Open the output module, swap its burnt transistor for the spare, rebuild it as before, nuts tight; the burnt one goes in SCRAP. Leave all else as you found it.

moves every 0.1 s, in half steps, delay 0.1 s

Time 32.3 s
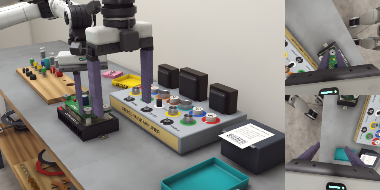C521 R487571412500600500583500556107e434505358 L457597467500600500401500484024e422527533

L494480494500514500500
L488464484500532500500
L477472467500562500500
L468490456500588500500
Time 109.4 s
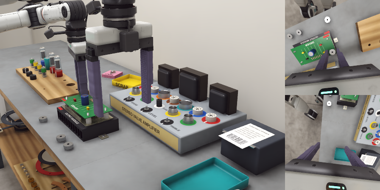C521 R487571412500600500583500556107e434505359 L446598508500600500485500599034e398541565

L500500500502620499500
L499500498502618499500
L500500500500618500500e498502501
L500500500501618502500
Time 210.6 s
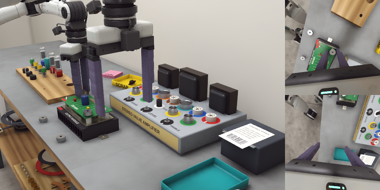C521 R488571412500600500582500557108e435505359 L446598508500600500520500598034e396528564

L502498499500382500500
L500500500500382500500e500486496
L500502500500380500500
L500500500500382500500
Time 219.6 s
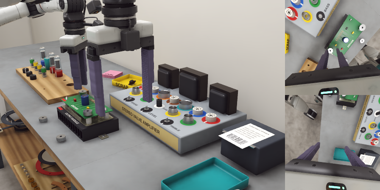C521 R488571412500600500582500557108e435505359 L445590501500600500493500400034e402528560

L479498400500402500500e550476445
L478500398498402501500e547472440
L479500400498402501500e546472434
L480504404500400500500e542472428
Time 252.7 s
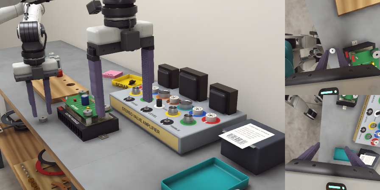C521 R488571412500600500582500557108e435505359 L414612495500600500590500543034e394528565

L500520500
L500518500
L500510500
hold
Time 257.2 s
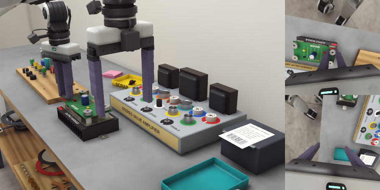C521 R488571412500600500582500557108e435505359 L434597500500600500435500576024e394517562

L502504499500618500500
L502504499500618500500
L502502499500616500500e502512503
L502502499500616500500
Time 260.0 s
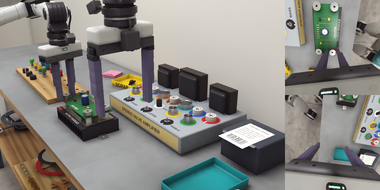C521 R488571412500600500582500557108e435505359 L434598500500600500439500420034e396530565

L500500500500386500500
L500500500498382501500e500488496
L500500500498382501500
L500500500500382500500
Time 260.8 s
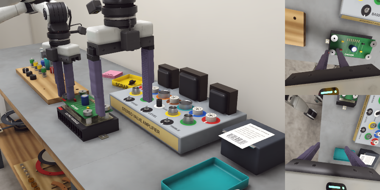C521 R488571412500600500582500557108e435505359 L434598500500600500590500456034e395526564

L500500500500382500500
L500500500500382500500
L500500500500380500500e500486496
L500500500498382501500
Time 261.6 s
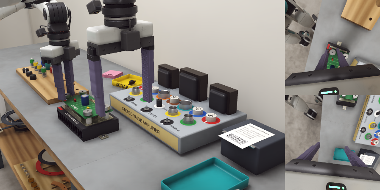C521 R488571412500600500582500557108e435505359 L434598500501600500524500597034e395520563

L500500500498382501500e499486494
L500500500498382501500
L500498500500380500500
L500500500500380500500e497482495
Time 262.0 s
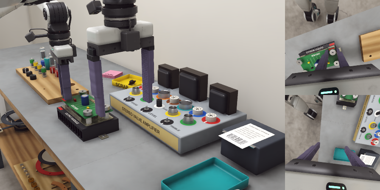C521 R488571412500600500582500557108e435505359 L434598500500600500439500580034e394518562

L500500500500382500500
L500500500500382500500
L500500500500382500500e497482495
L500500500498390501465
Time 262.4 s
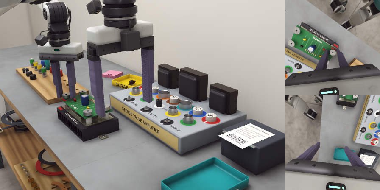C521 R488571412500600500582500557108e435505359 L434598500500600500400500503034e394514561

L500500500499432498500
L500500500500476500500
hold
L500500500500500500500
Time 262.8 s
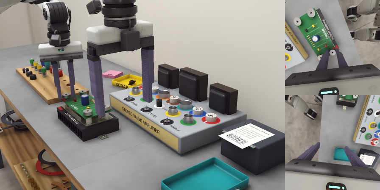C521 R488571412500600500582500557108e435505359 L434598500500600500404500472024e394513560

hold
hold
hold
L500500500500550500500
L500500500500600500500e500510504
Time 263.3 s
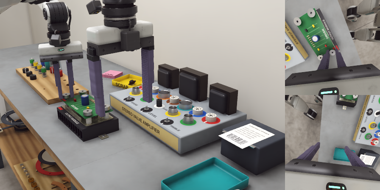C521 R488571412500600500582500557108e435505359 L434598500500600500401500487024e394514561

L500500500500616500500
L500500500500618500500
L500500500500618500500e503516505
L502500499500618500500
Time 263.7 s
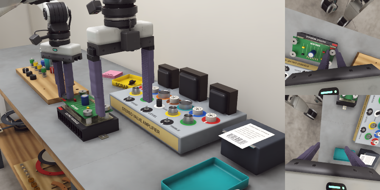C521 R488571412500600500582500557108e435505359 L434598500500600500427500568024e394517562

L502500499500618500500e504512502
L502500499499618498500
L502500499499620498500
L502500499500620500500e502510503
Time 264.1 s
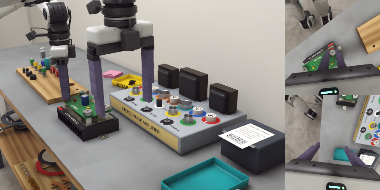C521 R488571412500600500582500557108e435505359 L434598500500600500507500600024e394521563

L502500499500618500500
L502500499500618500500
L502500499499618498500e501510502
L502500499499618498500
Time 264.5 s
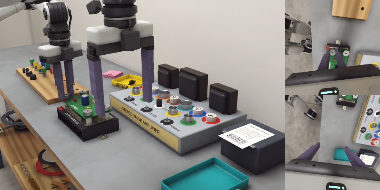C521 R488571412500600500582500557108e435505359 L434598500500600500588500548024e395523564

L501500497500618500500
L501500497500620500500e503510501
L501500497499620498500
L501500497499618498500
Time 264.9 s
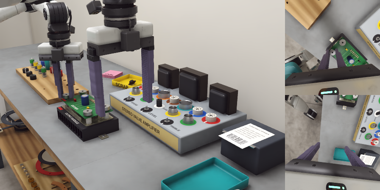C521 R488571412500600500582500557108e435506359 L434598500500600500596500472024e395525564

L501500497500618500500e500508504
L501500497500618500500
L499500498500618500500e501508502
L499500498500618500500
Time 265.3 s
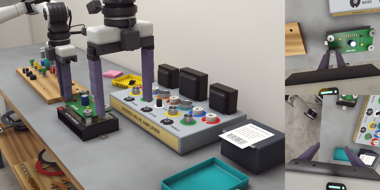C521 R488571412500600500582500557108e435505359 L434598500500600500539500408024e396527564

L499500498500620500500e501510502
L499500498500620500500
L499500498500618500500e499506503
L499500498500610500510
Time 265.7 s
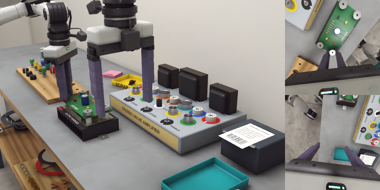C521 R488571412500600500582500557108e435505359 L434598500500600500452500412024e396530565

L500500500500570500500
hold
L500500500500504500500
hold
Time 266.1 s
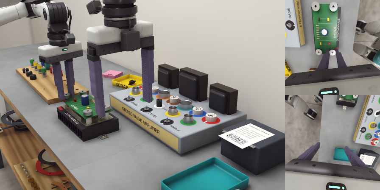C521 R488571412500600500582500557108e435505359 L434598500500600500428500431034e396530565

hold
L500500500500490500500
L500500500500450500500
L500500500500406500500e499490498
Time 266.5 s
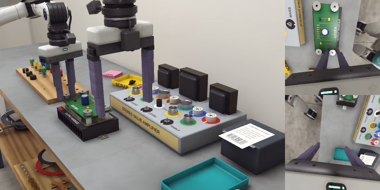C521 R488571412500600500582500557108e435505359 L434598500500600500448500415034e396530565

L500500500500386500500
L500500500500382500500e499490498
L500500500500382500500
L500500500500382500500e497486499
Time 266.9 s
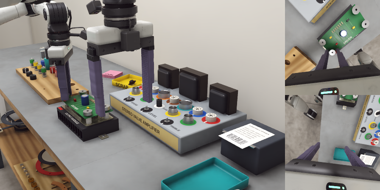C521 R488571412500600500582500557108e435505359 L434598500500600500522500402034e396528564

L500500500500382500500
L500500500500382500500
L500500500500382500500e497490499
L500500500500380500500
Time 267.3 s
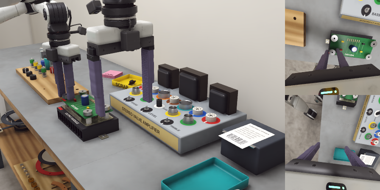C521 R488571412500600500582500557108e435505359 L434598500500600500590500456034e396526564

L500500500500380500500e497488499
L500500500498382501500
L500500500500382500500e497488499
L500500500500382500500
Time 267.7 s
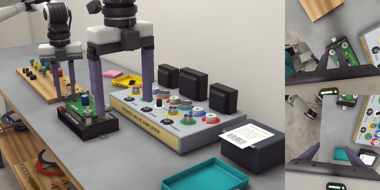C521 R488571412500600500582500557108e435505359 L434598500500600500591500542034e395524564

L499500498500382500500e498484497
L500500500500382500500
L500500500500382500500
L500500500498382501500e496486498
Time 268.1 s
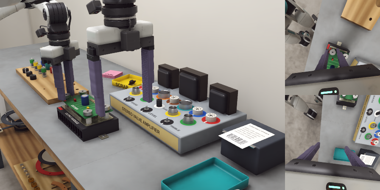C521 R488571412500600500582500557108e435505359 L434598500500600500524500597034e395521563

L500500500498382501500
L500498500500382500500
L500500500500382500500e497484495
L500500500500382500500
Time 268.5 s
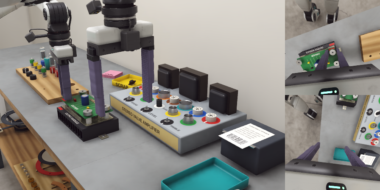C521 R488571412500600500582500557108e435505359 L434598500500600500440500580034e394518562

L500500500500382500500
L500500500500380500500e497484495
L500500500500382500500
L500500500500390500466e497482495
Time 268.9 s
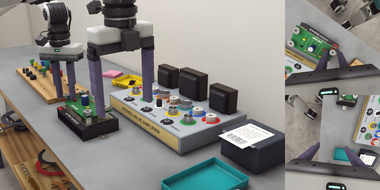C521 R488571412500600500582500557108e435506359 L434598500500600500400500503034e394514561

L500500500499430498500
hold
hold
hold
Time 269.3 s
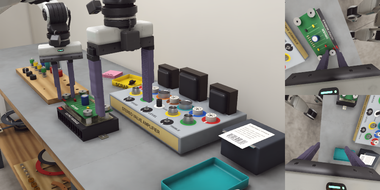C521 R488571412500600500582500557108e435505359 L434598500501600500404501473024e393513560

hold
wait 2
L500500500500550500500
L500500500500598500500
L500500500500616500500e504514502
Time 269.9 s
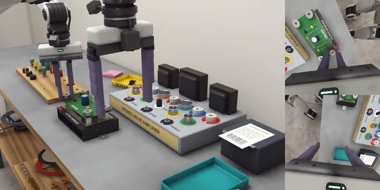C521 R488571412500600500582500557108e435505359 L434598500501600500400501509023e394515561

L500500500500618500500
L500500500500618500500
L500500500500618500500e504512502
L502500499502620499500
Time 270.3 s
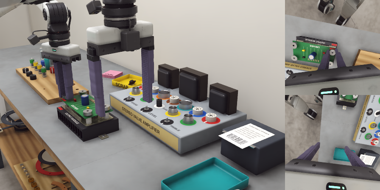C521 R488571412500600500582500557108e435505359 L434598500500600499435501576023e394518562

L502500499502620499500
L502500499500618500500e502512503
L502500499500618500500
L502500499500618500500
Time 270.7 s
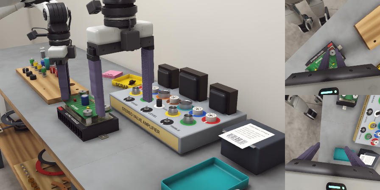C521 R488571412500600500582500557108e435505359 L434598500500600500518500598023e394521563

L502500499502618499500e502510503
L502500499502618499500
L502500499500620500500e503508501
L501500497500620500500
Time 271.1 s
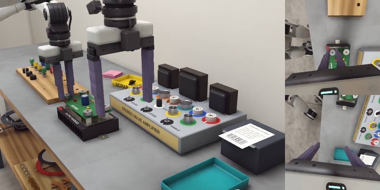C521 R488571412500600500582500557108e435505359 L434598500500600500588500548023e395524564

L501500497499618498500
L501500497499618498500e499508503
L501500497499620498500
L501500497499620498500
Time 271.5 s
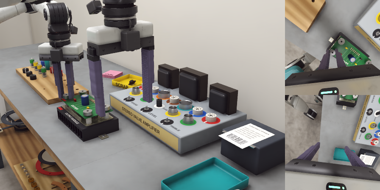C521 R488571412500600500582500557108e435505359 L434598500500600500592500461023e396526564

L501500497499618498500e499508503
L501500497500618500500
L499500498500618500500
L499500498499618498500e498510504
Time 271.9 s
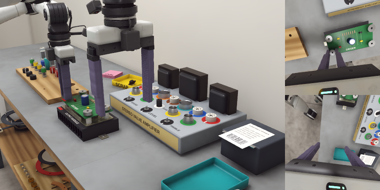C521 R488571412500600500582500557108e435505359 L434598500500600500528500404023e396528564

L499500498500620500500
L499500498500620500500
L499500498500610500511e499506503
L500500500500568500500
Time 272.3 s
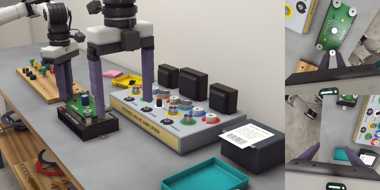C521 R488571412500600500582500557108e435505359 L434598500500600500443500418023e396530565

L500500500500524500500
L500500500500504500500
hold
hold
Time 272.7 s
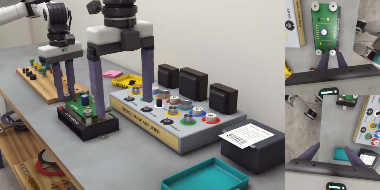C521 R488571412500600500582500557108e435505359 L434598500500600500427500431034e396530565

L500500500500492500500
L500500500500450500500
L500500500500406500500
L500500500500386500500e497488499
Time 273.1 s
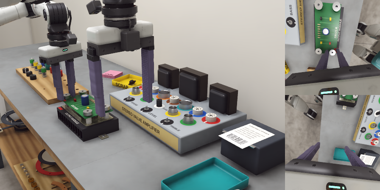C521 R488571412500600500582500557108e435505359 L434599500500600500447500415034e396530565

L500500500500382500500
L500498500500382500500
L500500500500382500500e499488498
L500500500500382500500
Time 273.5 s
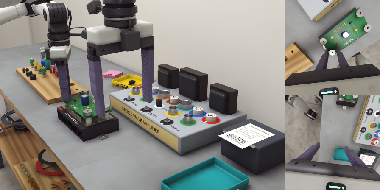C521 R488571412500600500582500557108e435505359 L434598500500600500532500405034e396528564

L500500500500382500500
L500500500500380500500e497488499
L500500500500380500500
L500500500500382500500
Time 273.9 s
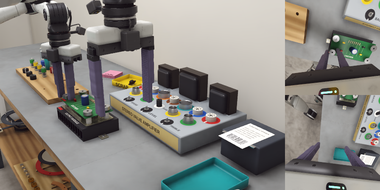C521 R488571412500600500582500557108e435505359 L434598500500600500594500466034e396525564

L500500500500382500500e497488499
L500500500500382500500
L500500500500382500500e496486500
L500500500500382500500
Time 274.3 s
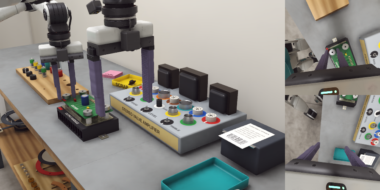C521 R488571412500600500582500557108e435505359 L434598500500600500586500551034e395523563

L500500500500382500500e498486497
L500500500500382500500
L500500500500382500500
L500500500497382499500e494488499
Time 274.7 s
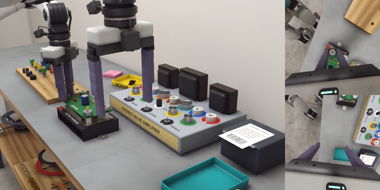C521 R488571412500600500582500557108e435505359 L434598500500600500514500599034e395521563

L500500500497382499500
L500500500500382500500e497482495
L499500498500382500500
L500498500500380500500
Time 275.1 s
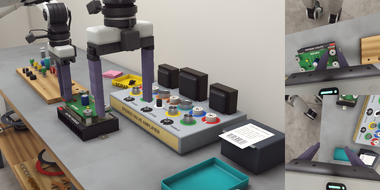C521 R488571412500600500582500557108e435506359 L434599500500600500432500573034e394517562

L498500501498380501500e497484495
L500500500498382501500
L502500499500390500466
L500500500500432500500
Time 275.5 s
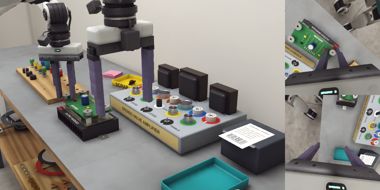C521 R488571412500600500582500557108e435505359 L434598500500600500400500493034e394514561

L500500500500476500500
hold
hold
hold
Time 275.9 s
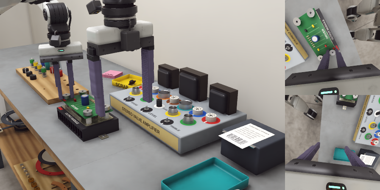C521 R488571412500600500582500557108e435505359 L434598500500600500404500473024e394514561

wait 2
L500500500500550500500e500502500
L500500500500598500500
L500500500500616500500
L500500500500618500500e503514505
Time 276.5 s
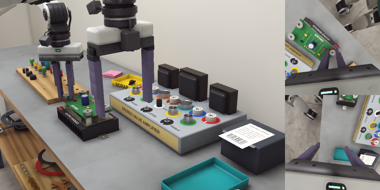C521 R488571412500600500582500557108e435506359 L434598500500600500405500531024e394516562

L500500500500618500500
L502500499500618500500e504512502
L502500499500620500500
L502500499500620500500
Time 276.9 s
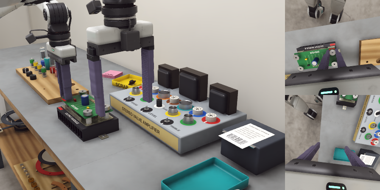C521 R488571412500600500582500557108e435505359 L434598500500600500464500593024e394519563

L502500499500618500500e502510503
L502500499500618500500
L502500499500618500500
L502500499499618498500e501510502
